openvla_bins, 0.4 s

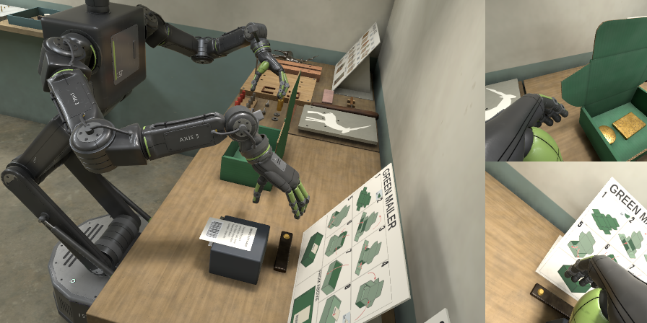R 81 97 920, -10 83 55, 97 21 -14, 84, tips 15 -3 125, 21 96 125, 4 97 125, -12 97 122, -27 97 106. L 82 -241 1349, -30 96 -2, -93 -28 25, 80, tips 15 1 124, 21 -94 125, 4 -94 125, -12 -94 122, -27 -96 107. Base. Camera 1507, 10 -84 -54

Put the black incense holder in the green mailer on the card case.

142 148 123 128 128 127 223 128 128 128 128 128 128 128 128 128 128 128 128 128 128 128 128 128 128 128 128 128 212 128 128 128 128 128 128 128 128 128 128 128 128 128 128 128 128 128 128
